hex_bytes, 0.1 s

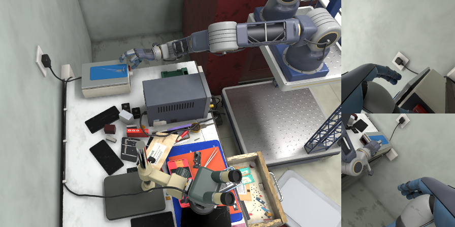R 101 734 1092, 0 100 0, -98 0 -18, 81, tips 13 -10 103, 18 89 104, 3 90 105, -11 90 102. L -185 929 857, -77 55 -31, 51 84 21, 66, tips 12 0 105, 20 -78 106, 6 -79 105, -9 -34 56. Camera 1759, 0 84 54, 100 0 0

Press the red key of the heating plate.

80080080080080080000080080080080080080080080080080080080080E7EA8218008008002C6800800800800800800800800800800800800
